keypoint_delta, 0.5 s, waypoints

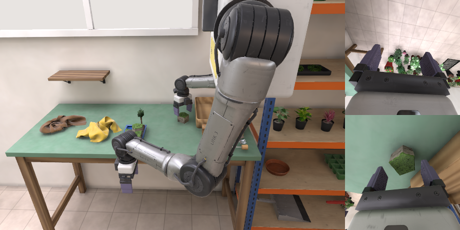R 49 643 1292, 0 100 -1, 82 0 58, 81. L -175 656 726, 0 100 0, -7 0 -100, 94. Base. Camera 710, -1 46 89, 100 2 0

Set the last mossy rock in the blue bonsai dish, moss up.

R501519498499501501499501501 L500500500
